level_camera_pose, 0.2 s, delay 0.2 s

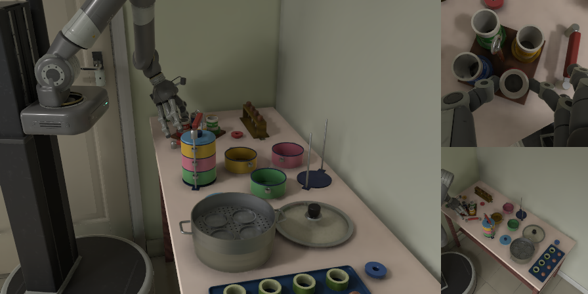R -155 641 1604, 48 87 -14, -29 0 -96, 43, tips 0 -35 176, 30 95 177, 0 31 178, -30 95 177. Base. Camera 707, 0 43 91, 100 1 0
R461660651548587486471500404043t500500500i500500500m500500500r500500500 B500500500

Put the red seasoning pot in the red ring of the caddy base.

R461658651548587486471500404067t500486500i500517491m500515500r500517491
